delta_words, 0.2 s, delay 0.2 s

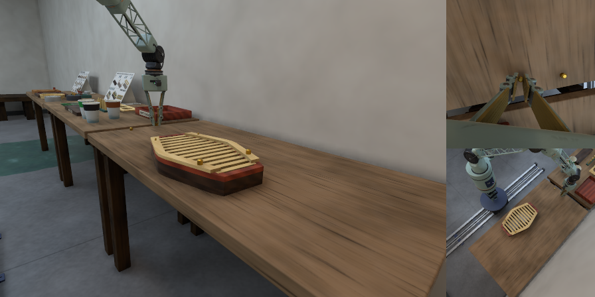R -349 269 1360, 0 100 0, -94 1 -35, 14. Camera 307, 1 29 96, 100 -4 0

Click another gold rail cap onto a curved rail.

R right 34 up 61 near 49 tipaway 0 close 14
